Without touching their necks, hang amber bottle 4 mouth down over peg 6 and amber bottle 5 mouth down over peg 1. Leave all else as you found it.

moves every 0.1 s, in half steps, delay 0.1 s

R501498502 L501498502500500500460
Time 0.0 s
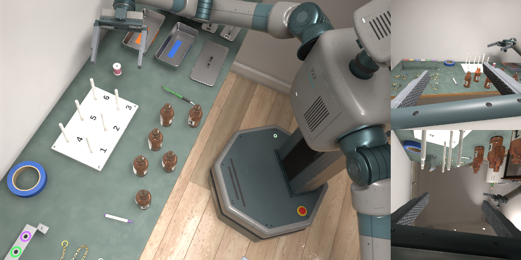C564 R466737412496517402600496496128e537767506 L543724259417513554550477583128e661770243

L502498512497502499460
L501498530494504497460
R503498501 L499500563486508492482
L496502599479514487500
L497504628472518484500
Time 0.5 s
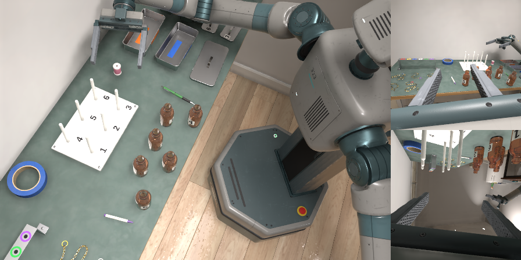C564 R466737412496517402600496496128e537767506 L543724265418517555552479583070e661768242

L495508645469520481500
L496512647469520481500
L498514642470520480500
L499514627474518483500
L501512596481514488500
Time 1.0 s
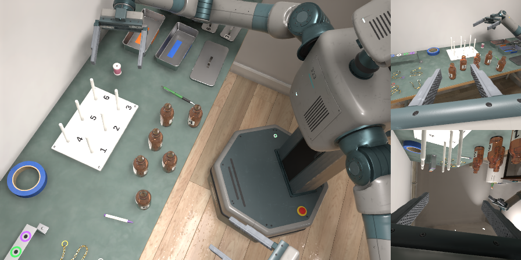C564 R466737412496517402600496496128e537767506 L541726292429538560560488579070e659748233

L504510567488508491500
L503508546492506493500
L504508539493504495500
L502506536494504497500
L503506537494504497500
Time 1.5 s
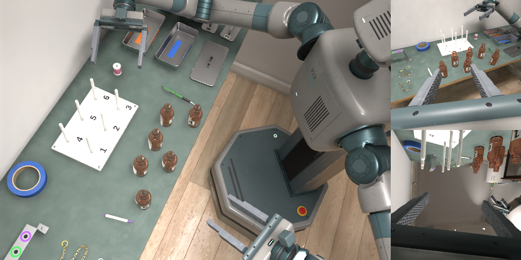C564 R466737412496517402600496496128e537767506 L541728304435547560564491576070e656725228

L501506538494506497500e430558503
L500508548492506493500e412562504
L497514568488508491500e377564510
L497518592483510491500
L496526615480512489500
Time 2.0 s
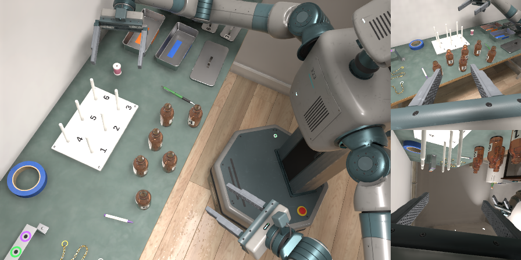C564 R466737412496517402600496496128e537767506 L541730314440553560567493574070e644734228

L495532629479514487500
L496538638478514485500
L496544643477516488500
L496548643477514488500
L496550643480514489500
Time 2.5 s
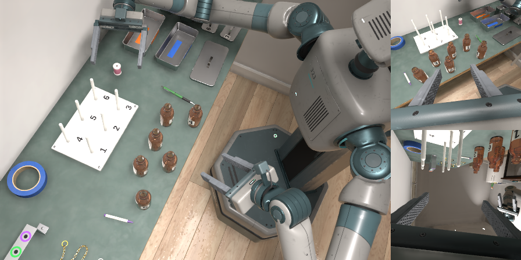C564 R466737412496517402600496496128e537767506 L539737339450566556573497568070e607741237

L497554640481512488500
L497556640482512489500
L496560638482510489500
L495562636483510491500
L495566634486510492500
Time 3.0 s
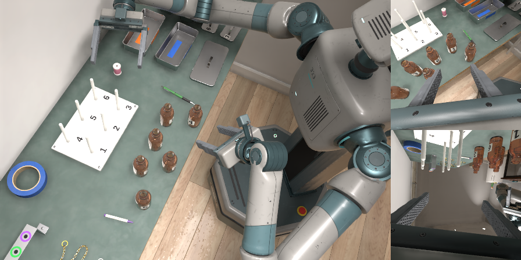C564 R466737412496517402600496496128e537767506 L538749366460576551578499563070e572743258

L495566629487508494500
L498558609490508494500
L500544585491506496500
L501526555
L502512529
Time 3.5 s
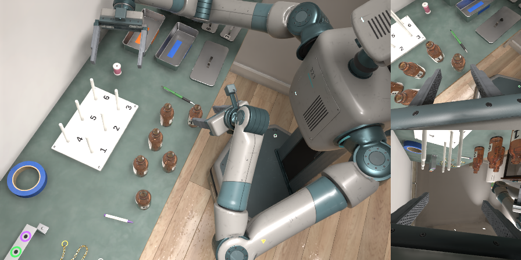C564 R466737412496517402600496496128e537767506 L536760388467582546581500558070e554746282

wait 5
L503498498
hold
L503496498
L503496498
hold
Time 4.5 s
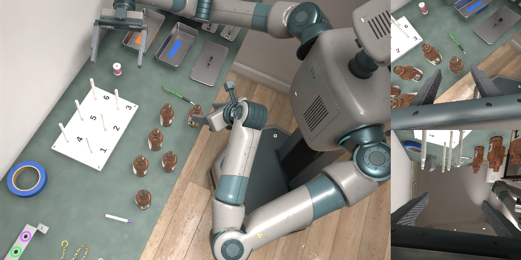C564 R466737412496517402600496496128e537767506 L537761391467583546581500558070e552747286

hold
L499514503
L494532510
L487562521
L480584530
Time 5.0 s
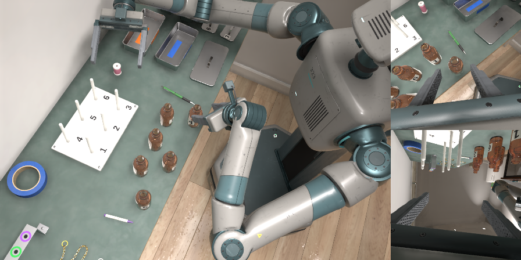C564 R466737412496517402600496496128e537767506 L536765392467583546581501558070e553750287

L478594533501500497500
L479592532
L481578527
L487564521
L490546515
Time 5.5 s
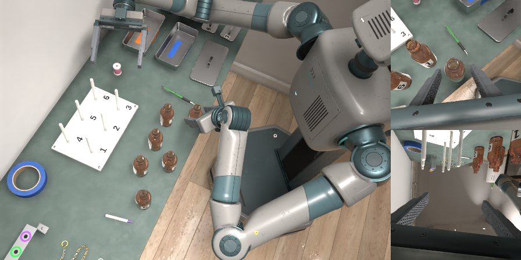C564 R466737412496517402600496496128e537767506 L531780398468583546581499558070e556760290

L494530510
hold
hold
L502500499
hold
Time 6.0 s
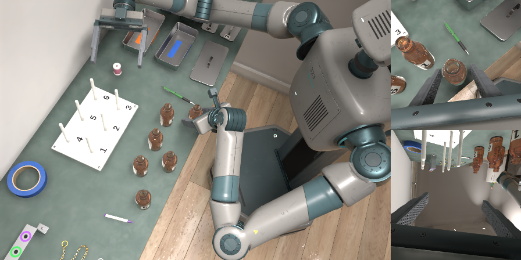C564 R466737412496517402600496496128e537767506 L530786399468583546581499558070e558765291

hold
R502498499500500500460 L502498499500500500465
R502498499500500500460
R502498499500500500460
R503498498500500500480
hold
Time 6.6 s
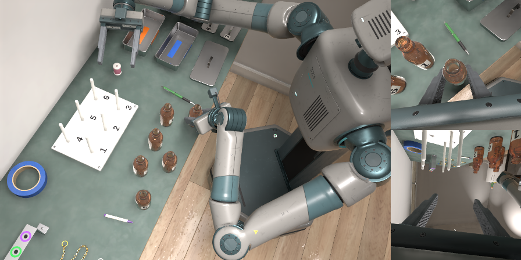C564 R466737412496517402600496496070e537767506 L530786399468583546581499558047e558765292

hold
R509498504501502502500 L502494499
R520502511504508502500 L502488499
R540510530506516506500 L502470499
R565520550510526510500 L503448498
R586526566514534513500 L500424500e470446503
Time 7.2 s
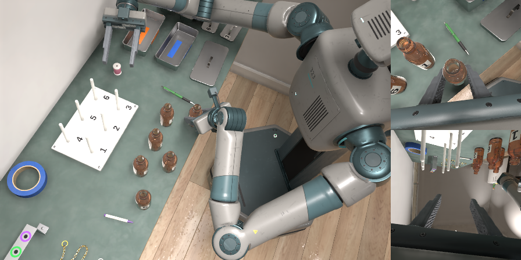C564 R468738414493518402600497492070e541767509 L530785399468583546581499558047e557764292

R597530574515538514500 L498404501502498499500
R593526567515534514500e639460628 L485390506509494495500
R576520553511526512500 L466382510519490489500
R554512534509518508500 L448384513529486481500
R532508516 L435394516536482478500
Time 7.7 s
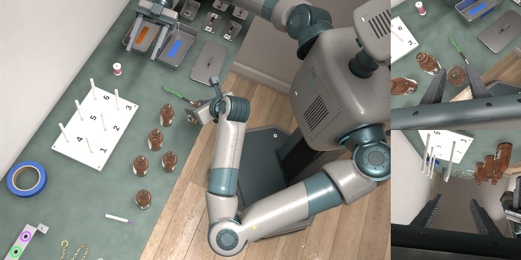C564 R484743427469525408595507469070e566764534 L528767400469582548580496560047e551753293

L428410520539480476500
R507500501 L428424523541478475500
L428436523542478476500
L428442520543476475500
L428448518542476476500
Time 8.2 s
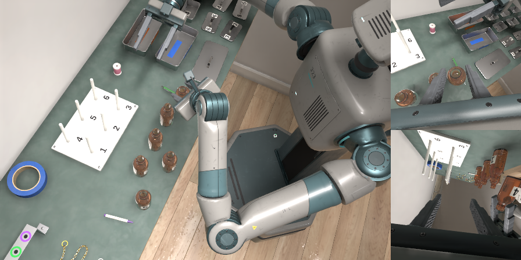C564 R487744429464527411593510466070e572761538 L513749405475571565567464565047e550752296

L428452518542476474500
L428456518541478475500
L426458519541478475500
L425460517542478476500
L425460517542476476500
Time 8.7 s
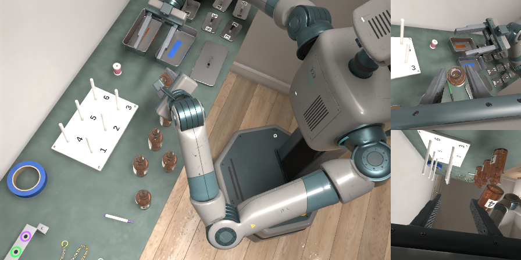C564 R487744429464527410593510466070e572761538 L500741408476558578551439561047e550757299

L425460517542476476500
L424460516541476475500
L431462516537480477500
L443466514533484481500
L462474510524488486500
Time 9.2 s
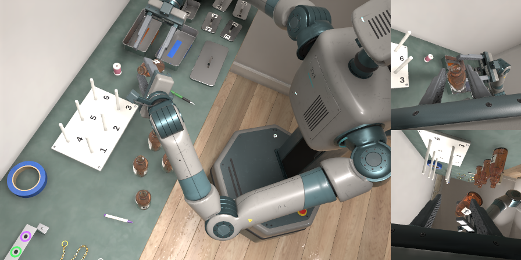C564 R487744429464527410593510466069e572761538 L485734411472540587531418548047e550761306

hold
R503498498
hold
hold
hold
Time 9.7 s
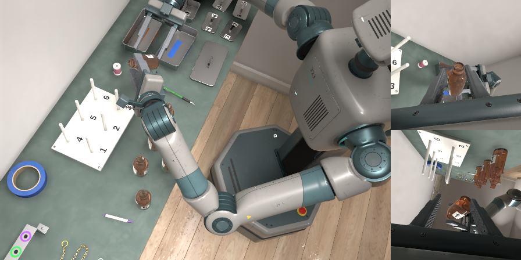C564 R488744429464527410593510466070e572761538 L480731413470533589523411540044e550763309

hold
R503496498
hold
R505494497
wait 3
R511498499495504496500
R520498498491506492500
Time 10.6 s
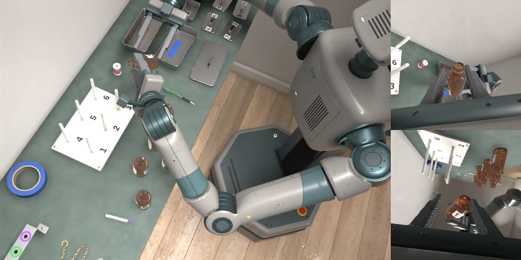C564 R488744429464527410593510466070e572761538 L480731413470533589523412540044e550763309

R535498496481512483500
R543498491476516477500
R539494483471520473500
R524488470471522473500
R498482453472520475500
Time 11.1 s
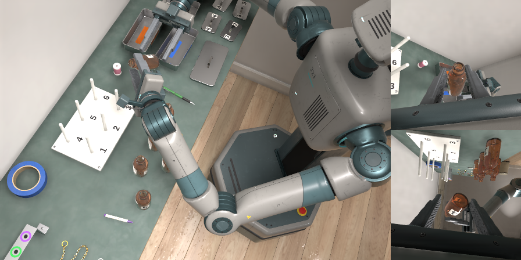C564 R493744428460521411591495458070e579762541 L480731413470533589523412540044e550763309

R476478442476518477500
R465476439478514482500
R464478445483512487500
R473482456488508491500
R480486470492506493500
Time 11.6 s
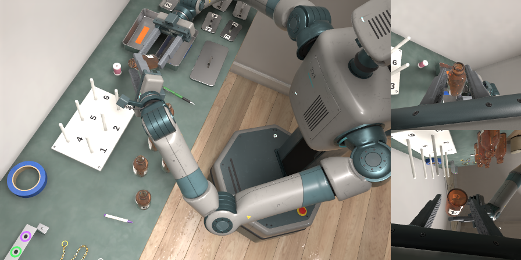C564 R489740419452513413583475450070e573765536 L480731413470533589523412541044e550763309

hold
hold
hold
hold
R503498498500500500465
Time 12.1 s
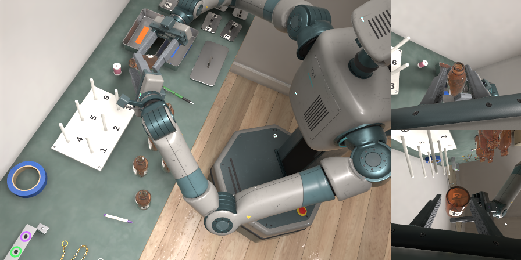C564 R487739415450511414581470449070e569769532 L480731413470533589523412540044e550763309

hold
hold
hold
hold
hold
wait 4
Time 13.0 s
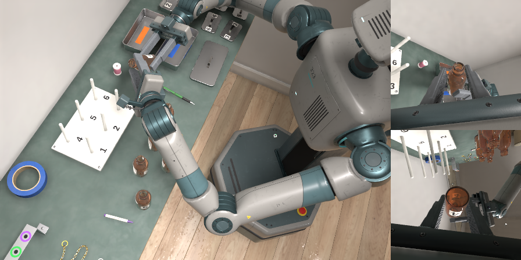C564 R487739415450511414581470449047e569769532 L480731413470533589523412541044e550763309

L503498498501500502526
hold
hold
L502498499500500500500
R496496505 L504494491
R485496518 L510488478
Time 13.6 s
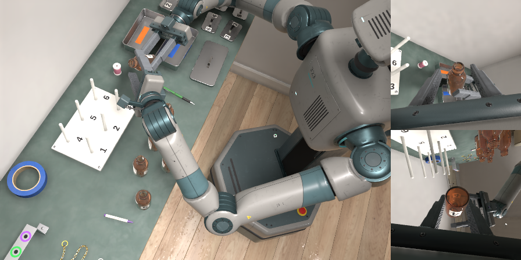C564 R487739415450511414581470449047e569769532 L480731413469532589524412540070e550764309

R471496526507496505500 L520482454497498502500
R463494528517490513500 L534478430489498504500e510488448
R462494519528484521500 L542482423480496509500
R466492510533480525500 L545492433468494513500
R473492501536478528500 L543504450459492517500
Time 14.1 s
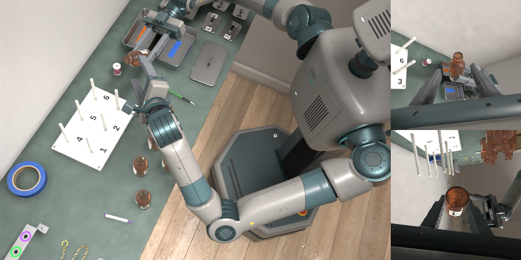C564 R481739419453515413584478451047e566764534 L484729404468536587525414544070e552762302

R477494497537478529500 L539510464454492519500
R481494495539478528500 L537514472452492520500
R484494493539478528500 L535514476452492520500
R486494492539478528500 L535514476454492519500
R486494492539478528500 L533514477454490519500
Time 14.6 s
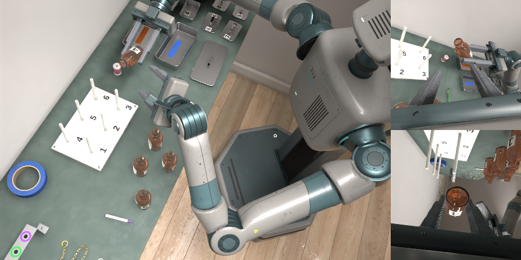C564 R476738419462529412592505462047e556758530 L491731397457555572531434568070e550752294

R486496492539478528500 L535514476454490519500
R487496494538478527500 L533512477452490520500
R487496494538476527500 L535512476451490519500
R489496493538476527500 L535510476451492519500
R487496494537476529500 L535510476453492518500
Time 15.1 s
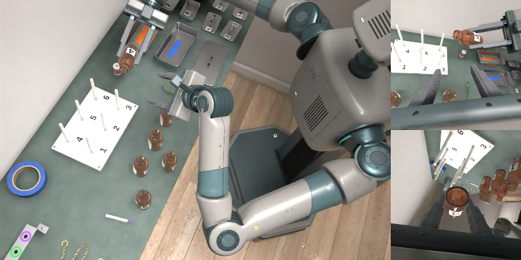C564 R473738418468545416593530481047e546752525 L497734393445567549533463587070e547740293

R487496494537478529500 L535508476454492519500e480430518
R486496496537478529500 L531506478459492517500e484426512
R488494495539478528500 L526504481467492514500e488428507
R486494496539478528500 L517502486478494510500e493444504
R486496496539478528500 L511500491487498505500
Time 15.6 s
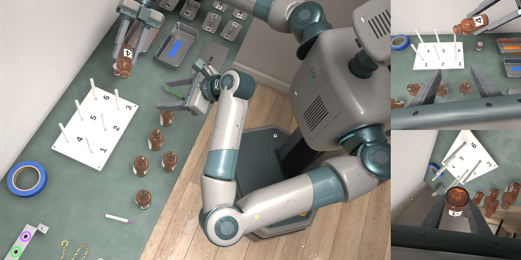C564 R470738417471559425587550506047e537746519 L503736389434571526530494595070e543726296

R485496495539478528500
R486494496539478528500
R485494497539478528500
R485494497539476528500
R485494497539476528500
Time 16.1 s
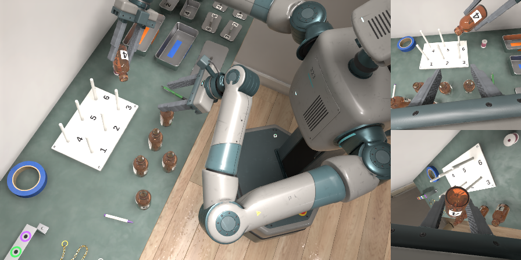C564 R467738416469573439572560535047e528738511 L504736388432571521529500596070e543721296

R484492495537476529500 L503498498
R484492495537478529500
R482492496537478529500
R482490496538478527500
R482490496538478527500
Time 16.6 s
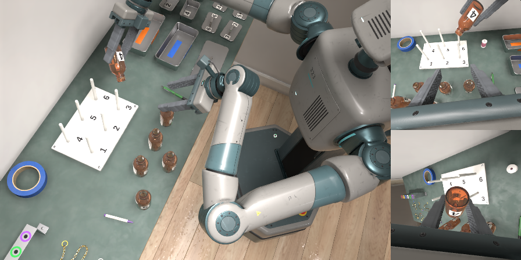C564 R463737416462580453552560560047e523732506 L504736388432571521529500596070e543721296

R482490496539478528500
R479490496539478528500
R479490496539476528500
R476490495539476528500
R475490496537478529500
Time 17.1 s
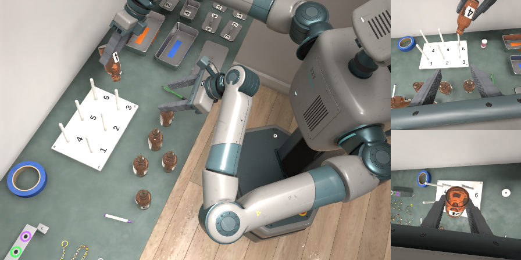C564 R459736415454582467533551580047e520727501 L504736388432571521529500596070e543721296

R474490494537478529500
R471492493537478529500
R467494491539476528500
R465496490539476528500
R460500490539478528500
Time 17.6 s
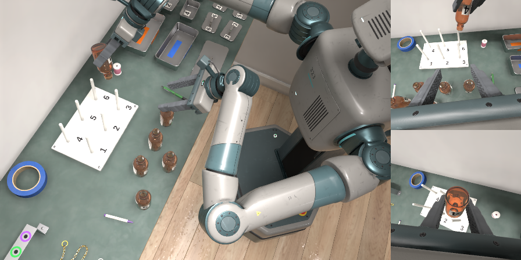C564 R452735414442579481509530595047e517722496 L504736388432571521529500596070e543721296

R457502490537478529500
R454508492536478528500
R458510491533480525500
R464510493527484519500
R475506493518490515500
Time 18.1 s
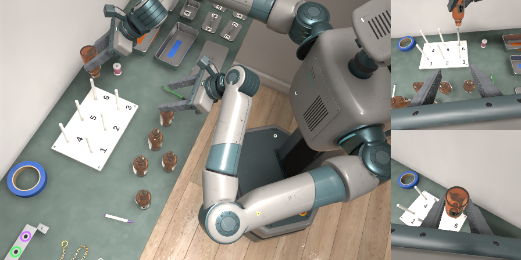C564 R443737413430571490492506599047e516721493 L504736388432571521529500596070e543721296

R488502495509494508500
hold
hold
hold
R503502498
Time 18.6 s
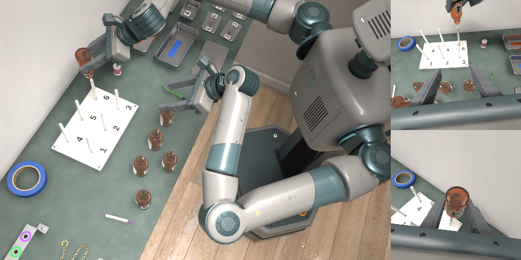C564 R441737412427568491488500599047e516721493 L504736388432571521529500596070e543721296

R505508497501500502500
R509516495499500503500
R511522496500500504500
R511528496
R507534496
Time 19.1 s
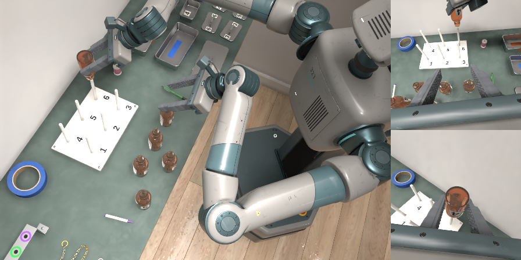C564 R442740412427567491488500599047e516723493 L504736388432571521529500596070e543721296

R503542498
R502552499
R502566499
R503578498
R503584498
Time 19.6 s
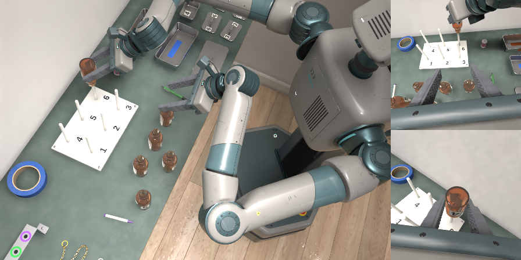C564 R442750411426567491488500599047e517728495 L504736388432571521529500596070e543721296

R504582500e511552503
R503572501
R504558500
R503540498
R503526498
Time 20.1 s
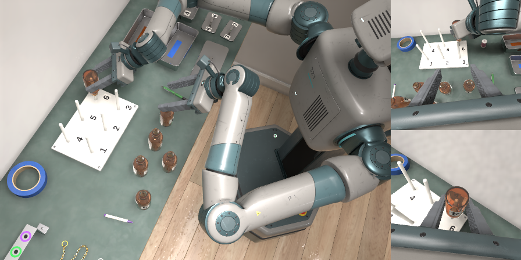C564 R442765412426567491488500599047e519736496 L504736388432571521529500596070e543721296

hold
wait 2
R502498499
hold
hold
R502496499500500500523
